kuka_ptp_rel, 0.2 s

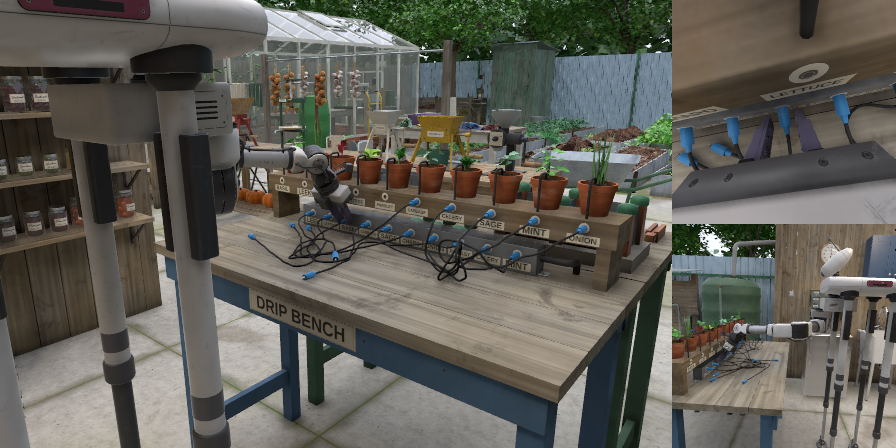R joints -71 91 95 98 -74 -57 -33, 845 205 54, 53 1 -85, 1 -100 -1, 31. Torso joints 608. Base. Camera -272 -782 438, 71 65 -26, 67 -74 -1

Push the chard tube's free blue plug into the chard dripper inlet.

PTP_REL {A1 -1.20, A2 0.56, A3 -0.68, A4 1.69, A5 -0.36, A6 -0.65, A7 -0.32}
